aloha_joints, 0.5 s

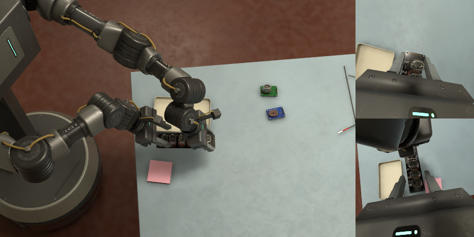R joints 95 -5 -95 73 -58 -22 133, 649 130 164, 55 33 -77, 52 -85 0, 50. L joints 78 4 -44 32 -76 -65 -53, 763 205 110, 38 23 -90, 53 -85 0, 49. Torso joints 737. Camera 1062 -454 1783, -23 36 -90, 86 51 -1
[1.370, 0.077, -0.762, 0.565, -1.335, -1.128, -0.934, 0.45, 1.663, -0.094, -1.661, 1.279, -1.015, -0.387, 2.320, 0.46, 0.737]

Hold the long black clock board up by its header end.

[1.371, 0.077, -0.758, 0.563, -1.341, -1.126, -0.932, 0.36, 1.621, -0.128, -1.689, 1.181, -0.948, -0.383, 2.245, 0.46, 0.737]
